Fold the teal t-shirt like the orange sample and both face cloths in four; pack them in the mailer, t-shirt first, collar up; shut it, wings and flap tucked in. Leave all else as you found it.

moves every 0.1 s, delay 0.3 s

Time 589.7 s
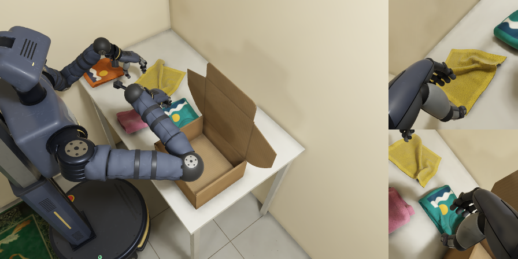C554 R460745453500600500553500584050t515514624i521579625m504579625r488580622l473582609e495713369 L429761521505600502411505454059t515490624i521417625m504416625r488417622l472414609e342764510

L495501503499492502500
L495501503499493502500
L496501503500494502500
L498500502500496501500
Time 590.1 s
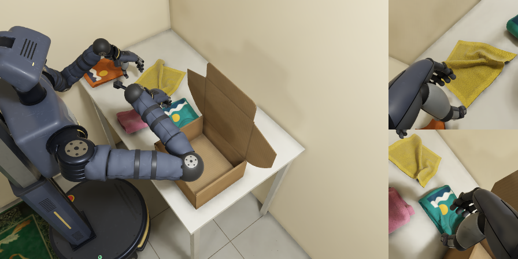C554 R460745453500600500553500585050t515514624i521579625m504579625r488580622l473582609e495713369 L426761522502600501419502442059t515490624i521417625m504416625r488417622l472414609e343764509

L499500500
hold
hold
L503504503500499500500
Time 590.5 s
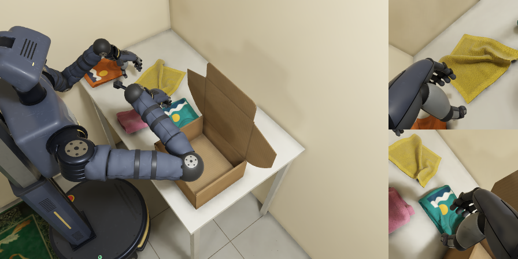C554 R460745453500600500553500585050t515514624i521579625m504579625r488580622l473582609e495713369 L424762524500600500424500435059t515490624i521417625m504416625r488417622l472414609e344764509

L506508507500497500500
L507511509500496500500
L508512510500496500500
L508514510500495500500
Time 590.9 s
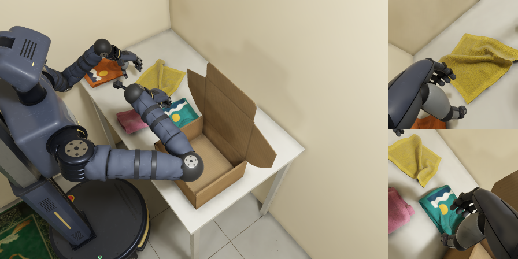C554 R459745453500600500553500585050t515514624i521579625m504579625r488580622l473582609e495713369 L425762524500600500425500434059t515490624i521417625m504416625r488417622l472414609e344764509

L508516510500495500500
L508518508500495500500
L507518507500494499500
L505519506
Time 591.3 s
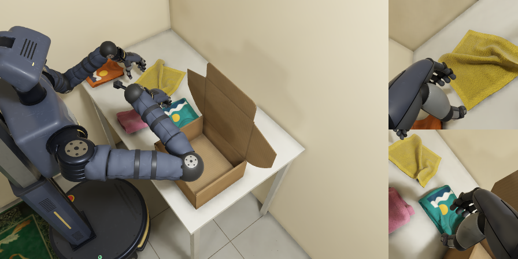C554 R460745453500600500553500585050t515514624i521579625m504579625r488580622l473582609e495713369 L429769529499600500430499428059t515490624i521417625m504416625r488417622l472414609e345765508

L504519505501498500500
L503518503
L502517502
L501515501
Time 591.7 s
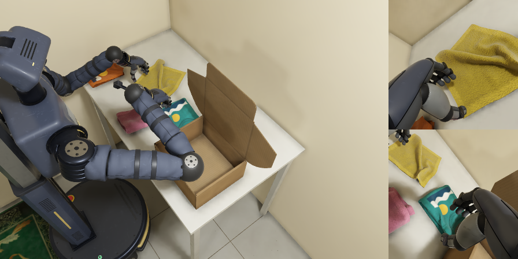C554 R460745453500600500553500585050t515514624i521579625m504579625r488580622l473582609e495713369 L431777532500600500435500424059t515490624i521417625m504416625r488417622l472414609e345767505

L501513500
L498507499
L494503497
L491503496m500500501
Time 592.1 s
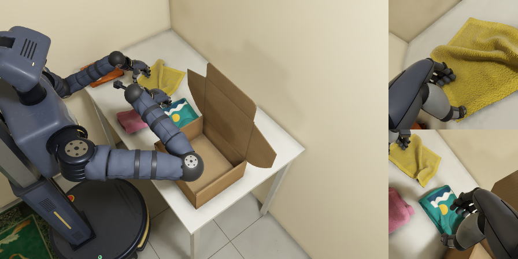C554 R460745453500600500553500585050t515514624i521579625m504579625r488580622l473582609e495713369 L432784533500600500435500424059t515490624i521417625m504416625r488417622l472414609e344769503

L489503496
L487503496
L486503496t500502500m500502500
L486503496
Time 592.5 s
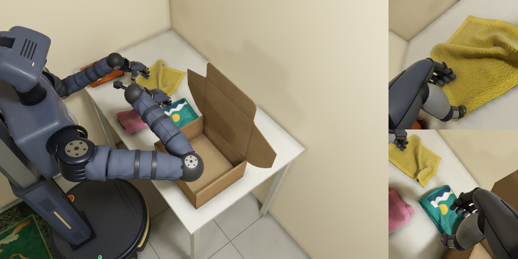C554 R460745453500600500553500585050t515514624i521579625m504579625r488580622l473582609e495713369 L430784532500600501435501424058t515489624i521416625m504416625r488417622l472414609e341769502

L486503496m499502500
L485503496t500502500i500501500
L485503497
L485502498
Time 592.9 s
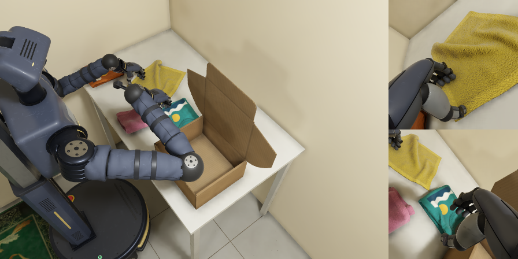C554 R460745453500600500553500584050t515514624i521579625m504579625r488580622l473582609e495713369 L426784530500600501435501424058t515489624i521416625m504416625r488417622l472414609e336769501

L486503499i501501501
L486503500
L487502501m500501501
L489503501
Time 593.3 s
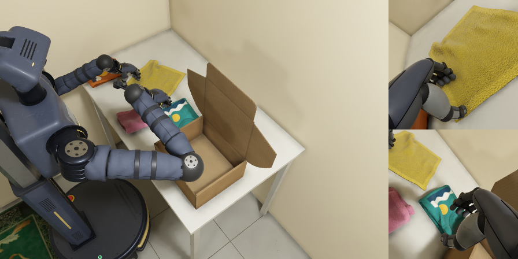C554 R460745453500600500553500584050t515514624i521579625m504579625r488580622l473582609e495713369 L420784529500600501435501424058t516489624i521416625m504417625r488417622l472414609e330769500

L491503501
L493503501t499502500i500501499
hold
hold
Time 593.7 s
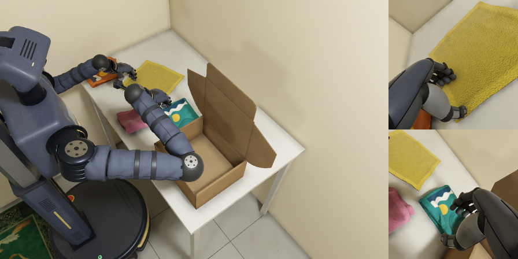C554 R460745453500600500553500584050t515514624i521579625m504579625r488580622l473582609e495713369 L415784529501600501435501424058t516490624i522417626m504417626r488417622l472414609e325768499

L499503500t499501501i499501500m500499500
R500500501t500496500i500504500m500504500r500504500l500504500 L499502500
R500501507 L499500500
R501502513500499501500 L499497500t499500500
R501503517 L499493501499500500500t500499500i500502500m500502500r500506500l500507500
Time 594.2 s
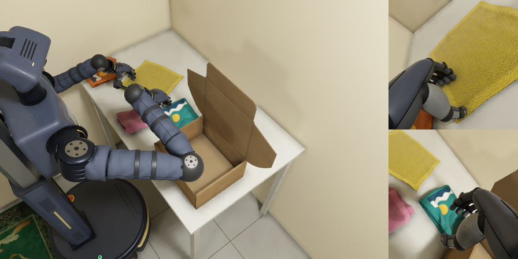C554 R460745453500600500553500584050t515514624i521579625m504580625r488580622l473582609e495713369 L414784529500600501435501424059t515491625i521417625m504417626r488417622l472414609e324767499

R501503518500499501500 L500491502t500494499i500504500m500503499
R501504520501499501500 L501490501t501491499i500505500m500504499
R501505522501499502500 L501490501500500499500t500501499i500497500m500498500r500495500l500495500
R501506523501499502500 L501490502t500504500
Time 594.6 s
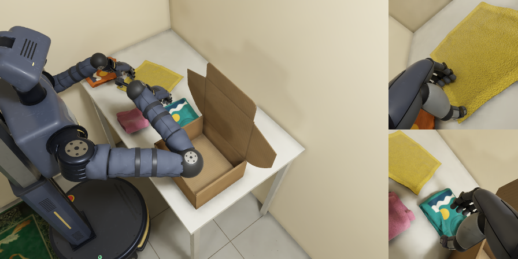C554 R460746459499600500553500585058t515510624i521583625m504583625r487584622l473586609e494714372 L413782529500600500435500424057t515490625i521419625m504417626r488419622l472418610e324767500

R501507524501499501500 L501492503l500495500
R501507526501499501500 L502494504499499499500m500499500
R502508526501499501500 L502495505499499498500
R502509527502499501500 L504496507499499498500
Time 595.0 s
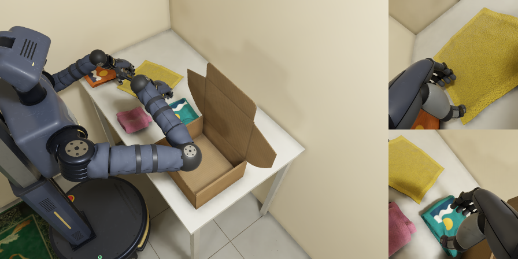C554 R460749469496600501551501586058t515510624i521583625m504583625r487584622l473586609e493716379 L414778530501600500435501424057t515489624i521417625m504417625r488417622l472415610e326766501

R501510528502499501500 L505496509499499498500
R502510529 L506496511499499497500
R502511529502499500500 L506496512499499497500
R501512529502499500500e493503518 L507497513499499498500
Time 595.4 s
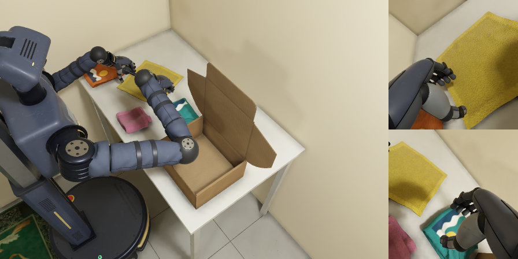C554 R461752480495600503550500587058t515510624i521583625m504583625r488584622l473586609e491718387 L415776533503600498436501423059t515490624i521417625m504416625r488416622l472414610e327766503

R501513529502499501500 L507498513500499498500
R502514529502499501500 L506498512500499497500
R502515527 L505499511499498497500
R502515525502499500500 L505501509
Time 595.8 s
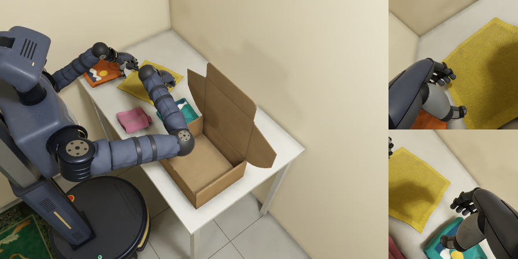C554 R461757493494600504548499588058t515510624i521583625m504583625r488584622l473586609e488721396 L418775538507600497438502422059t515490624i521417625m504416625r488416622l472414610e330766504

R502515524 L505504508
R502516522502499501500 L505507507
R502517520 L504510506
R502518519 L502511504
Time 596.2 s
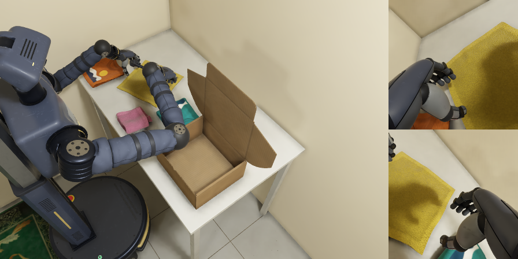C554 R462764505493600506547498588058t515510624i521583625m504583625r488584622l473586609e483723404 L421775543510599496439503421059t515490624i521417625m504416625r488416622l472414610e332766505

R501519518 L501511502
R501520515 L500510501
R502520511 L500509500
R501519506e494505505 L500508499
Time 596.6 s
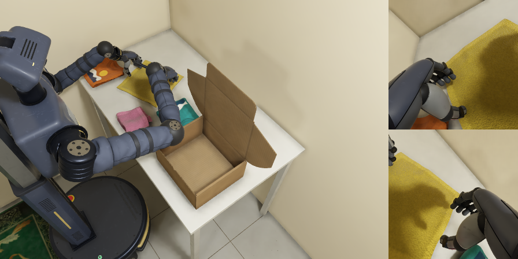C554 R463772514492599507546498589058t515510624i521583625m504583625r488584622l473586609e478726410 L422779545510599496439503421059t515490624i521417625m504416625r488416622l472414610e333766505

R500519503 L500508499
R500517501 L500507500
R500515500 L500506500
R500508500 L500504500
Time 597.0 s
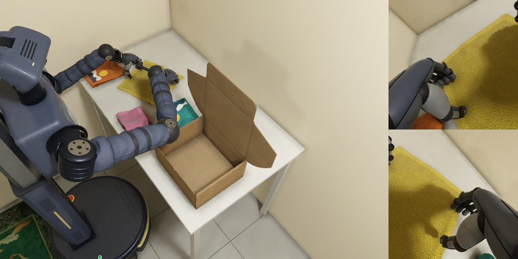C554 R463779518492599507546498589058t515510624i521583625m504583625r488584622l473586609e474730414 L422783545510599496439503421059t515490624i521417625m504416625r488416622l472414610e332767503

R500504500
hold
Rt500500501
Rt500506501i500496500m500496500r500496500l500497500 Lt500495500i500504500m500504500r500504500l500503500
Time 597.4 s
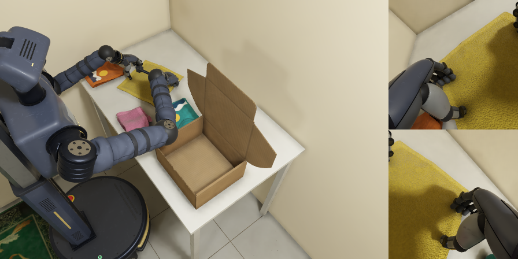C554 R463784519492599508546497589058t515510624i521583625m504583625r488584622l473586609e472732414 L422784545510599496439503421059t515490624i521417625m504416625r488416622l472414610e332767503

Ri500495500m500495500r500495500l500496500 Li500505500m500505500r500505500l500504500
Rt500505500i500495500l500496500 Li500505500
Ri500495500m500495500r500495500l500496500 Lt500495500i500505500m500505500r500505500l500503500
Ri500495500m500495500r500495500l500496500 Lt500495500i500505500m500505500r500505500l500504500
Rt500505500i500495500m500495500r500495500l500496500 Li500505500m500505500r500505500
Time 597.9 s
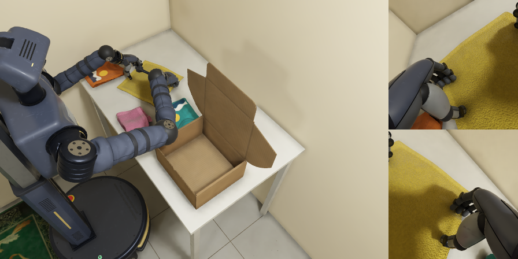C554 R463784519492599507546497589053t515512625i521579625m504580625r488580622l473582609e472732414 L422784545510599496439503421054t515489624i521420625m504420625r488420622l472418610e332767503

Ri500495500m500495500r500494500l500496500 Lt500501500i500505500m500505500r500505500l500503500
Ri500495500m500495500r500494500l500496500 Lt500501500i500505500m500505500r500506500l500504500
Rt500506500i500495500m500495500r500494500l500496500 Li500505500m500505500r500506500
Ri500495500m500496500r500494500l500496500 Li500505500m500505500r500506500l500504500
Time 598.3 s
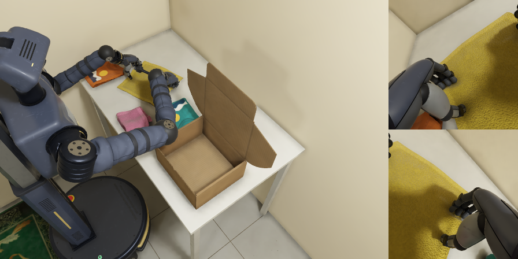C554 R463784519492599507546497589046t515513625i521574625m504575625r488575622l473577609e472732414 L422784545510599496439503421047t515487624i521426625m504425625r488425622l472422610e332767503

Rt500506500i500495500m500496500r500494500l500496500 Li500505500m500504500r500506500l500504500
Rt500507500i500495500m500496501r500494500l500496500 Li500505500m500504500r500506500l500504500
Ri500495500m500496501r500494500l500495500 Li500505500m500504500r500506500l500505500
Rt500508500i500494500m500495500r500494500l500495500 Li500505500m500504500r500506500l500505500
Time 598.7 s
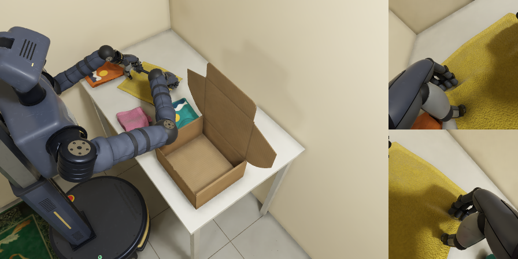C554 R463784519492599507546497589039t515515625i521568625m504569625r488567622l473573609e472732414 L422784545510599496439503421041t515488624i521432625m504431625r488432622l472426610e332767503

Rt500508500i500494500m500494500r500494500l500495500 Li500506500m500504500r500506500l500505500
Rt500508500i500494500m500495500r500494499l500495500 Li500506500m500504501r500506499l500506500
Rt500509499i500494499m500495500r500494499l500494500 Li500506500m500504501r500506499l500506500
Rt500509499i500494500m500495500r500494500l500494500 Li500506499m500504500r500506500l500506500
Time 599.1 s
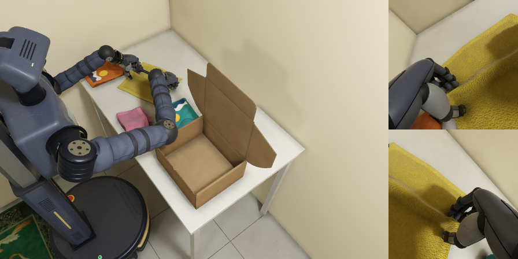C554 R463784519492599508546497589030t515519625i521563626m504565625r488561622l473567609e472732414 L422784545510599496439503421037t515488624i521437626m504435625r488439622l472431610e332767503

Rt500509499i500494500m500495500r500495500l500494500 Li500506500m500505500l500506500
Ri500495500m500495500r500495500l500494500 Li500506500m500505500r500505500l500506500
Rt500506500i500493499m500495500r500495500l500494500 Li500506500m500504500r500506500l500506500
Rt500506500m500496500l500494500 Li500507498m500505500l500506500
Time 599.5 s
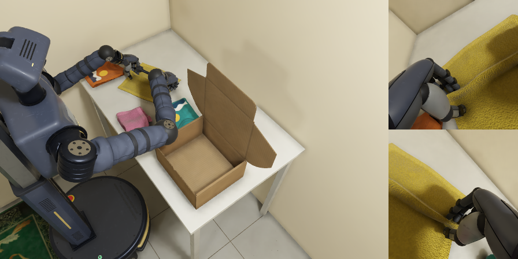C554 R463784519492599508546497589013t515528625i521555626m504558625r487553622l472560610e472732414 L422784545510599496439504421030t515488624i521445625m504441625r488447622l472439610e332767503

Rt500507500m500495500l500494500 Lm500504500l501506500
Rt500502499m500495500 Lm500504500l501505499
Rt500502499m500494500 Lm500504500
Rt500508498i499498499m500499499 Lm500504500
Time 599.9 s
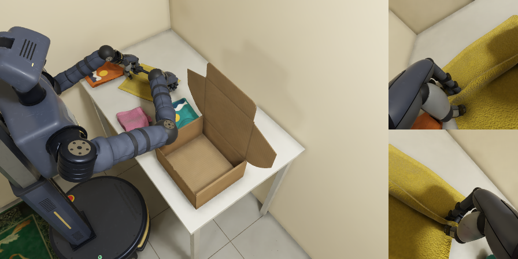C554 R463784519492599508546497589006t515530625i522550626m504553625r487547622l472552610e472732414 L422784545510599496439504421023t515487624i521452625m504447625r488452622l472447610e332767503

Rt500513498i499496499m500499499 Lt500490500i500498501m500500501
Rt501517496i499494498m500499498 Lt500485499i500501500m500499500
Rt501517496 Lt501481498i500504498m500501499
Ri499492497 Lt501483498i499507498m500503499
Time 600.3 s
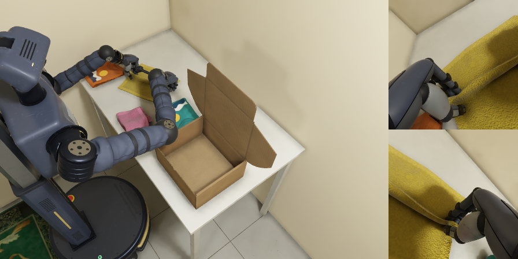C554 R463784519492599508546497589004t515531625i521550625m504550625r487547622l472549610e472732414 L422784545510599496439503421020t515487624i521453624m504452625r488453622l473451609e332767503

Rm501497499 Lt501488498m500504499
Rt501516495
Lt500490498m500504499
hold
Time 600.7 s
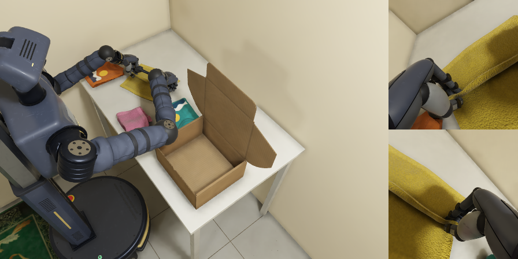C554 R463784519492599508546497589002t515534625i521551626m504551625r487547622l472549610e472732414 L422784545510599496439504421004t516472624i521454624m504452624r488454622l473451609e332767503

hold
Lt501489498
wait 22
R501503500 L500502501
R501498500e500494499 L500497501e498492500
R501490500e500485499 L500489501e497484500
R500480499e500479499 L499480500t500489497e498479500
R500473499e501477499 L499473499e500478502
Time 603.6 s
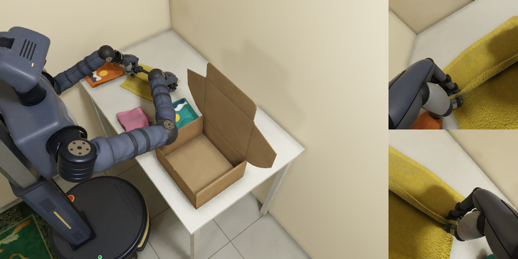C554 R463784519492599508546497589002t516534625i521551626m504551625r487547622l472549610e472732414 L422784545510599496439504421003t516472624i520455624m504453625r488454622l473451609e332767503

R500473499e501477500 L500473500e501478502
R500478500e500479500 L500478501e500479500
R500480500e500479500 L500480500e500479500
R500480500e500479500 L500479499e500479500
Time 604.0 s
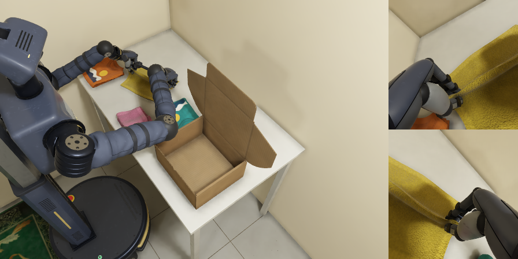C554 R463776519492599508546497589002t515534625i521551626m504551625r487547622l472549610e473724414 L422776545510599496439503421002t516471624i520454624m504454625r488453622l473451609e331759503

R500479499e500479500 L500479499e500479500
R500480499e500480500 L500480500e500480499
R500481500e500480500 L500481500e500480499
R500484500e499482500 L500484500e499480498
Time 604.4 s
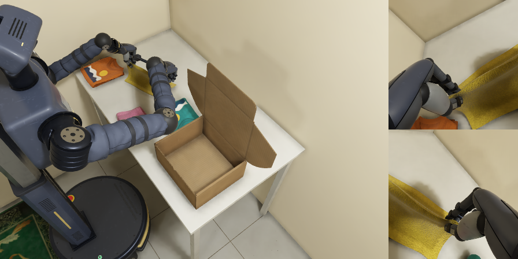C554 R463768519492599507546497589001t515534625i521551626m504551625r487547622l472549610e473714414 L422768545510599496439503421002t516471624i520454624m504454625r488453622l473451609e332750503

R500491500e498487500 L500491500e498486498
hold
hold
hold
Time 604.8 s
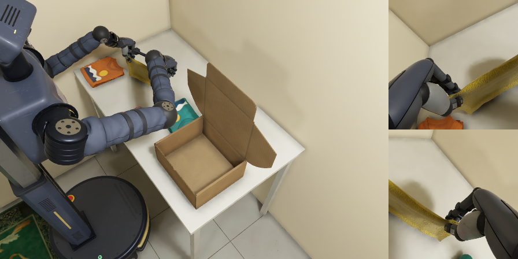C554 R463759519492599507546497589001t515534625i521551626m504551625r487547622l472549610e473706414 L422759545510599496439503421002t516471624i520454624m504454625r488453622l473451609e332741503

hold
hold
R502494500501501499500 L502495501501501500500
R504490500501502499500 L505491503501502499500
